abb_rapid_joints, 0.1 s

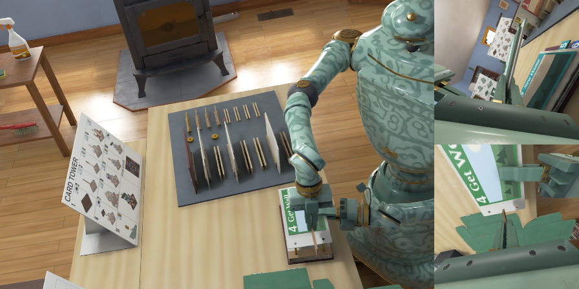R joints 106 -10 -90 42 122 -96 29, 623 85 158, 14 16 -98, -79 61 -1, 3. L joints 18 7 -15 108 79 -46 61, 554 30 101, 64 -77 -1, -15 -11 -98, 6. Torso joints 248. Base. Camera 1203 674 1257, -37 -64 -67, -77 62 -16
T_ROB_R: MoveAbsJ [105.8,-10.4,-90.0,41.6,121.8,-96.5,29.0], vmax, fine, tool0;
T_ROB_R: g_MoveTo 3.1;
T_ROB_L: MoveAbsJ [18.3,6.9,-15.2,108.1,79.0,-45.6,60.6], vmax, fine, tool0;
T_ROB_L: g_MoveTo 6.4;
Set_torso [247.5];
Set_base [0.0,0.0,0.0];

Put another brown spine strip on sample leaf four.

T_ROB_R: g_MoveTo 0.4;
T_ROB_L: MoveAbsJ [17.8,7.0,-15.4,106.8,80.6,-44.6,58.0], vmax, fine, tool0;
T_ROB_L: g_MoveTo 0.0;
